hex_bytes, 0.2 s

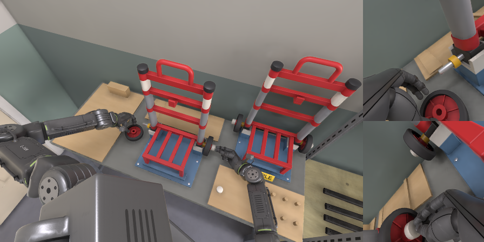R 168 813 395, -90 4 43, 36 60 71, 0, tips 13 39 102, 20 45 106, 4 40 103, -8 34 50, -18 33 46. L -253 819 525, 13 99 -5, -37 0 -93, 39, tips 12 -14 104, 20 -65 106, 5 -65 105, -8 -33 55, -18 -33 50. Base. Camera 890, 0 83 56, 100 0 0

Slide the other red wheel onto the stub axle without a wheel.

8028127FB800800800B027F46F88198138DA8127FD8E28188017EF8258007F08178037FE8B080080080084B800800800800800800800800800800800800800800800800800800
